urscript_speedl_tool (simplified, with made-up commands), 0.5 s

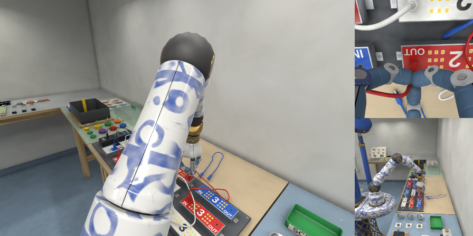R 56 472 575, -2 100 -1, -16 1 99, 1, tips 0 -9 134, 3 2 134, -11 6 134. Base. Camera 538, 1 37 93, 100 -1 0

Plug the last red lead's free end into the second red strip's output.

speedl(in_tool([0.003, 0.000, 0.035, 0.00, 0.00, 0.00]), a=5)
rq_move(255)
set_thumb([0.000, 0.022, -0.013])
set_index([-0.024, -0.015, -0.023])
set_middle([0.022, -0.012, -0.018])
set_base([0.000, 0.000, 0.000])
